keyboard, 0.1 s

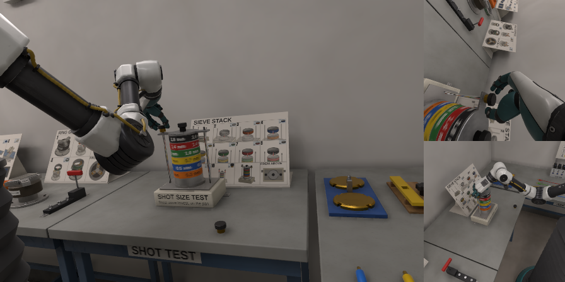R -193 89 980, 37 82 43, -77 1 64, 41, tips 15 19 124, 24 74 125, 6 74 125, -10 41 65, -22 40 59. Base. Camera 367, -2 17 99, 99 11 0

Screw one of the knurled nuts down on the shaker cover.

> d1 f1 s1 q9
